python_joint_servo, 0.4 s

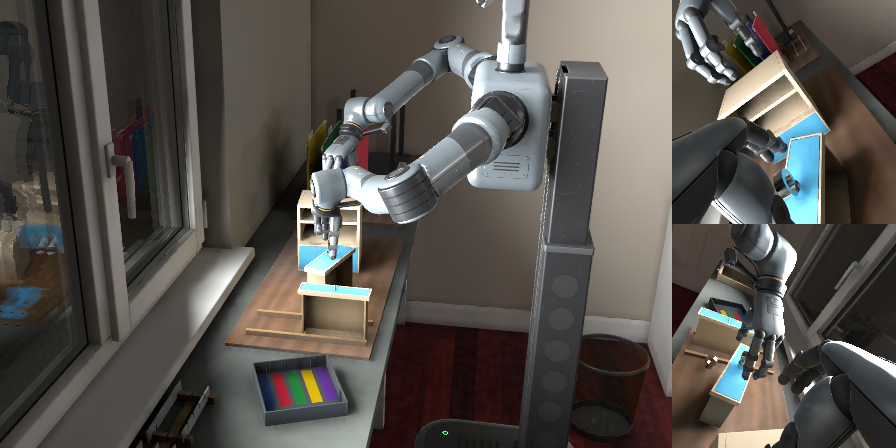R joints 58 85 -74 134 91 -27 -6, 456 -99 256, -3 20 -98, 44 88 16, 70, tips 17 4 124, 27 90 125, 6 90 125, -13 40 66. L joints 42 68 -67 126 71 -40 -11, 449 80 166, 1 -2 -100, -26 97 -2, 96, tips 16 10 123, 29 -103 125, 6 -104 124, -13 -41 66. Torso joints 721. Base. Camera 99 1905 967, 17 -91 -37, -98 -18 1
right.servo_j([1.020, 1.481, -1.290, 2.340, 1.594, -0.468, -0.103])
right.gripper.move(0.070)
right.move_thumb(0.017, 0.004, 0.124)
right.move_index(0.027, 0.090, 0.125)
right.move_middle(0.006, 0.090, 0.125)
right.move_ring(-0.013, 0.040, 0.066)
left.servo_j([0.740, 1.183, -1.164, 2.201, 1.245, -0.699, -0.193])
left.gripper.move(0.096)
left.move_thumb(0.016, 0.010, 0.123)
left.move_index(0.029, -0.103, 0.125)
left.move_middle(0.006, -0.104, 0.124)
left.move_ring(-0.013, -0.041, 0.066)
torso.move(0.721)
base.move(0.000, 0.000, 0.000)

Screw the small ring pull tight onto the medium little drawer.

right.servo_j([0.743, 1.288, -1.186, 2.359, 0.681, -0.646, 0.902])
right.move_thumb(0.017, 0.003, 0.124)
right.move_index(0.028, 0.090, 0.125)
right.move_ring(-0.013, 0.041, 0.066)
left.servo_j([0.730, 1.211, -1.159, 2.210, 1.274, -0.672, -0.223])
left.move_thumb(0.017, 0.010, 0.123)
